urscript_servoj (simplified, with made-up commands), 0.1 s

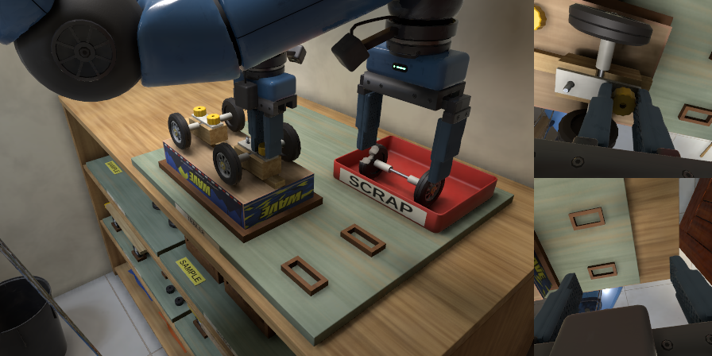R joints 15 25 82 0 -107 -17, 564 -346 1016, 0 0 -100, 4 -100 0, 94. L joints -37 35 53 0 -88 -137, 526 -115 946, 0 0 -100, 11 -99 0, 25. Torso joints 831. Base. Camera 190 -614 1248, 48 71 -52, 82 -57 -3
right: servoj([0.2628, 0.4348, 1.4345, -0.0017, -1.8677, -0.3010])
right: rq_move(0)
left: servoj([-0.6379, 0.6102, 0.9208, -0.0007, -1.5288, -2.3929])
left: rq_move(188)
set_torso([0.831])
set_base([0.000, 0.000, 0.0000])

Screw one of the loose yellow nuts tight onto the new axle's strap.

right: servoj([0.2628, 0.4339, 1.4362, -0.0017, -1.8685, -0.3010])
left: servoj([-0.6382, 0.6084, 0.9229, 0.0001, -1.5294, -2.8376])
left: rq_move(148)
set_base([0.000, 0.000, -0.0001])
